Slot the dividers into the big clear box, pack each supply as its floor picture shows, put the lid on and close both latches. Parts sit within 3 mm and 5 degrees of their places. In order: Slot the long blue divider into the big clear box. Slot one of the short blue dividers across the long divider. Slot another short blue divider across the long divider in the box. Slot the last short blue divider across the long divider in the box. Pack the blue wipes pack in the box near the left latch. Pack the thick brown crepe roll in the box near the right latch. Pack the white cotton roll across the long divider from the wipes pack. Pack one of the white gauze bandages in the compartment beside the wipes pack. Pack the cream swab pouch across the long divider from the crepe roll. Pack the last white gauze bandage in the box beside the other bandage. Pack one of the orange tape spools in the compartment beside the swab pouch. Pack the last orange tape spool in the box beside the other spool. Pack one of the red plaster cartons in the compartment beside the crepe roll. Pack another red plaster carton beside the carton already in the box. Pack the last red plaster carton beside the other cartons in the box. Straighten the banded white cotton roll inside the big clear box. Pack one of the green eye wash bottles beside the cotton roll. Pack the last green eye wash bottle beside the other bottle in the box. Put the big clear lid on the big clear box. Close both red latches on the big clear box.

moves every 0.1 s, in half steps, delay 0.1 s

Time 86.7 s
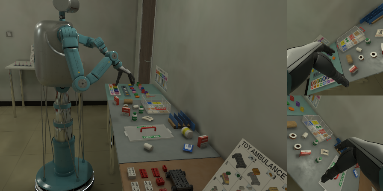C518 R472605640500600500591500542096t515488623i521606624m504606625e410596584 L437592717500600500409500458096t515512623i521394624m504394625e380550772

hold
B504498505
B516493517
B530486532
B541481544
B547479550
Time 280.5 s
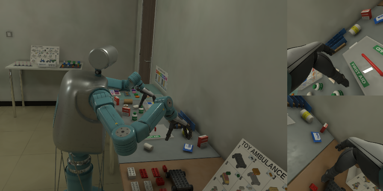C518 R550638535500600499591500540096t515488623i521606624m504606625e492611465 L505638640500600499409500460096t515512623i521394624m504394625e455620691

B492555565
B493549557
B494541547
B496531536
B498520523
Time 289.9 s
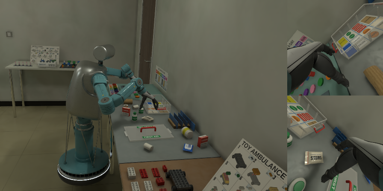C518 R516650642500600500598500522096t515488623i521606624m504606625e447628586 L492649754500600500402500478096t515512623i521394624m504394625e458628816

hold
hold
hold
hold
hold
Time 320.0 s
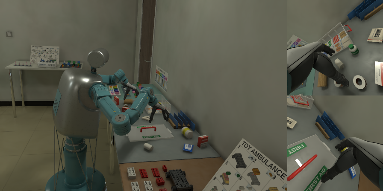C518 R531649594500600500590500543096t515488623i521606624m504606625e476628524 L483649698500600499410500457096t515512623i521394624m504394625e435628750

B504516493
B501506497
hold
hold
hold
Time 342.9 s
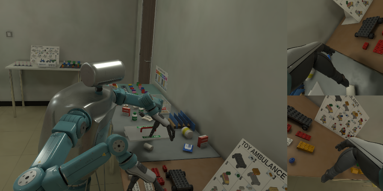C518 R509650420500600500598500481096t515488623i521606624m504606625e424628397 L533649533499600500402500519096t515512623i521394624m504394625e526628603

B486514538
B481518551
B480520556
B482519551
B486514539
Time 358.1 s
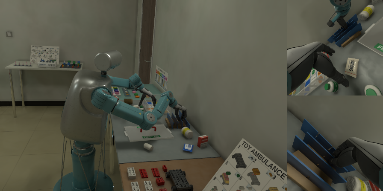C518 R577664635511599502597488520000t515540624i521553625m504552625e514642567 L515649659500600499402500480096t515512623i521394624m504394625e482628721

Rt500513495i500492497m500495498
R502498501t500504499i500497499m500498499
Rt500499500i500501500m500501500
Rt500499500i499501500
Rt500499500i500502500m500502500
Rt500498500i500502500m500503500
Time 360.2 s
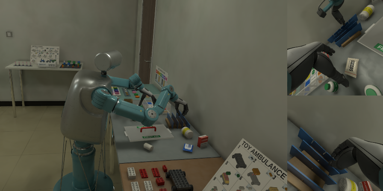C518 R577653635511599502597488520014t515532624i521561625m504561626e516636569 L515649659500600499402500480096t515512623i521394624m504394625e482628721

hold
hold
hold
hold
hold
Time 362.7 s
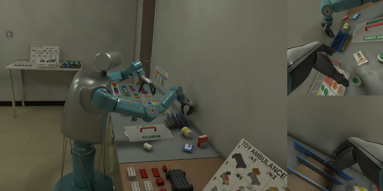C518 R586654639498598521599499512017t515530624i521563625m504563626e517633574 L512630678500600500408500540096t515512623i521394624m504394625e459615745

R499546502
R502540501
R500532500
R500524500
R500514500
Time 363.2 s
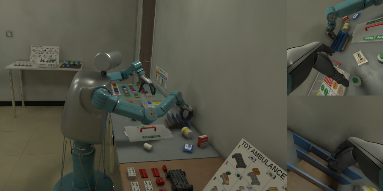C518 R586664639498598521599499513017t515530624i521563625m504563626e515638574 L512630678500600500408500540096t515512623i521394624m504394625e459615745

hold
hold
Rt500503500i500498500m500497500
Rt500506500i500496500m500494500
Ri500496500
Rt500505500i500495500m500494500
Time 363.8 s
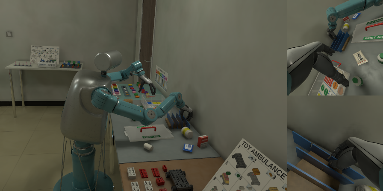C518 R586665639498598521599499512009t515535625i521560625m504558626e515638574 L512630678500600500408500540096t515512623i521394624m504394625e459615745

Rt500505500i500495500m500494500
Rt500505500i500495500m500494500
Rt500505500i500495500m500495499
Rt500500499i500495500m500499499
Rt500505498i500498499m500497498
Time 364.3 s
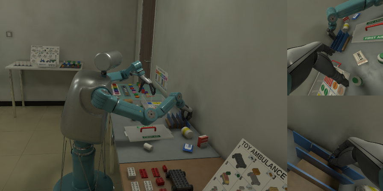C518 R586665639498598521599499512001t515538625i521553626m504553626e515638574 L512630678500600500408500540096t515512623i521394624m504394625e459615745

Rt501510497i500497498m500496498
R500498500t501512496i500497497
R500486500
R500472500i499495498m501495498
R496460501
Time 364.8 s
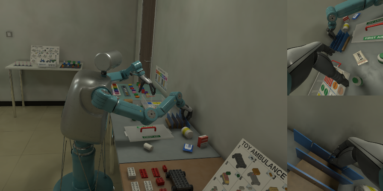C518 R586661639498598521599499512000t516540624i521554625m504554626e515637574 L512630678500600500408500540096t515512623i521394624m504394625e459615745

R489450501500504500500t500509497
R472436501500506500500e508478494
R453430501499508502500e508482490
R434434501499508502500e506488489
R421444503500510500500e509484480
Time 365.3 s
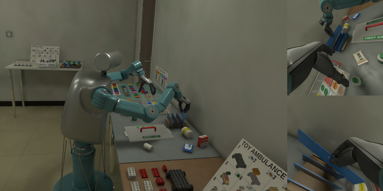C518 R574645640499598521600499506000t516540624i520555625m505553626e517633573 L512630678500600500408500540096t515512623i521394624m504394625e459615745

R417458504500510500500e510478472
R419474502499508502500e509476473
R438496502e507482479
R461510502499504502500e504488482
R483512501e501494490
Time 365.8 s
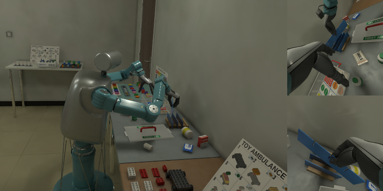C518 R559641640501598521600499500000t516540624i520555625m505553626e519628566 L512630678500600500408500540096t515512623i521394624m504394625e459615745

hold
R498500499
hold
hold
B500507505
B501520512
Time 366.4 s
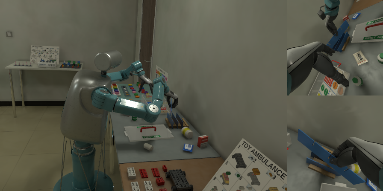C518 R558641643500598521600500501000t516540624i520555625m505553626e519628567 L512630680500600500408500539096t515512623i521394624m504394625e458615746

B501535520
B501547527
B501555532
B501559535
B501559535
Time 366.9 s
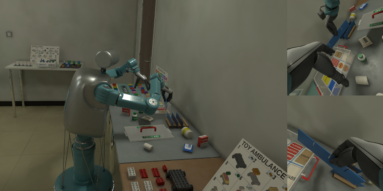C518 R547642689498598521599500513000t516540624i520555625m505553626e518628605 L497630720500600500404500528096t515512623i521394624m504394625e439615776

B501554532
B501546527
B501535521
B501521513
B500508505
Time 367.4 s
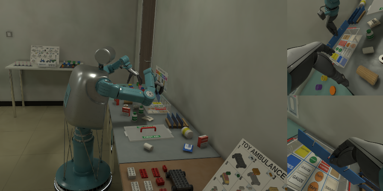C518 R537641720496598520598500521000t516540624i520555625m505553626e514628638 L484630747500600499402501520096t515512623i521394624m504394625e419615801

hold
hold
hold
hold
hold
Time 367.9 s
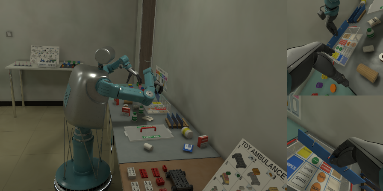C518 R537641719496598521598500521000t516540624i520555625m505553626e514628638 L485630746500600500402500520096t515512623i521394624m504394625e419615801

R500500500501498498500
R494506504501490492500
R491514508500480487500
R492522506501482490500
R495530503502490494500
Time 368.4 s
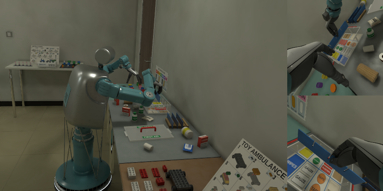C518 R536645720501598521595493531000t516540624i520555625m505553626e514630636 L485630746500600500402500520096t515512623i521394624m504394625e419615801

R497532501
R500532500
R500528500
R500524500
R500520500
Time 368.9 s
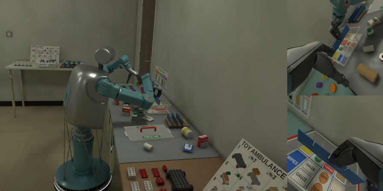C518 R535653721501598521594492532000t516540624i520554625m505553626e513635634 L485630746500600500402500520096t515512623i521394624m504394625e419615801

R500516500
R500510500
hold
hold
hold
R500484500498500499500
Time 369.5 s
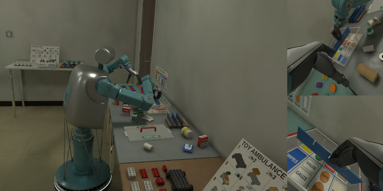C518 R535654721501598522594492532000t516540624i520554625m505553626e512636634 L485630746500600500402500520096t515512623i521394624m504394625e419615801

R500470500
R500466500
R500472500
R500482500
hold
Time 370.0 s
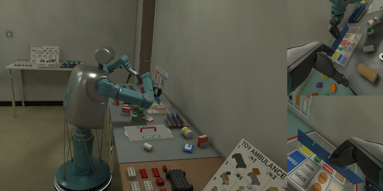C518 R535647721501598521594492532000t516540624i520554625m505553626e513633635 L485630746500600500402500520096t515512623i521394624m504394625e419615801

hold
hold
R500512500
R501522503500502500500
R502526501e499508496
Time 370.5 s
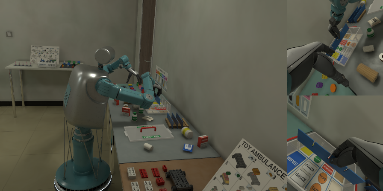C518 R536650721502598521595492531000t516540624i520554625m505553626e513634635 L485630746500600500402500520096t515512623i521394624m504394625e419615801

R500524500e500506494
R500520500
R500516500
R500510500
hold
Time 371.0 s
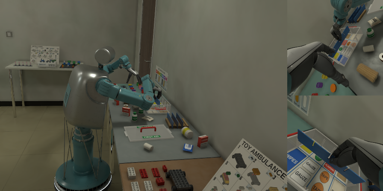C518 R536654721502598521595492531000t516540624i520554625m505553626e512636634 L485630746500600500402500520096t515512623i521394624m504394625e419615801

hold
R501514498
R501528498
R501534498
R500534500
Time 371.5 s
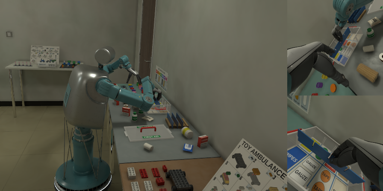C518 R536660721502598521595492531000t516540624i520554625m505553626e512638633 L485630746500600500402500520096t515512623i521394624m504394625e419615801

R500530500
R500526500
R500522500
R500520500
hold
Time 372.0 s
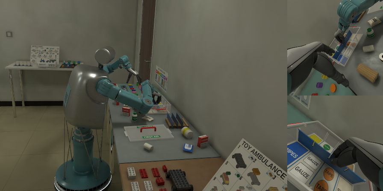C518 R536666721502598521595492531000t516540624i520554625m505553626e510642632 L485630746500600500402500520096t515512623i521394624m504394625e419615801

Rt499508498i500494498
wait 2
Rt500504499i500497499m500498499
Rt500500499i499500500m500500501
Rt500499500i500501500m500501500
Rt500499500i500502500m500502500
Rt500498500i500503500m500503499
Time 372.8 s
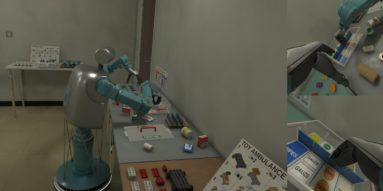C518 R536666721502598521595492531001t516538625i520555625m505553626e510642632 L485630746500600500402500520096t515512623i521394624m504394625e419615801

R500502500t500497500i500503500m500503500
Rt500494500i500505500m500507500
Ri500503500m500506500
hold
Ri500501500
